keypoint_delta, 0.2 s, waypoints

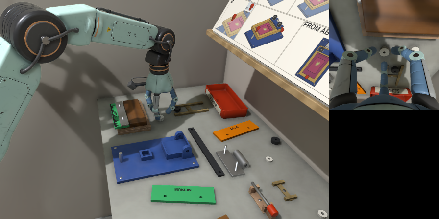R -16 487 764, 0 100 0, 21 0 98, 40, tips 0 -28 146, 24 14 146, -24 14 147. Base. Camera 523, 0 53 85, 100 0 0

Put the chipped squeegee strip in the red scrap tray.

R500494500499499496501499505t500500500i501500500m500500500 B500500500
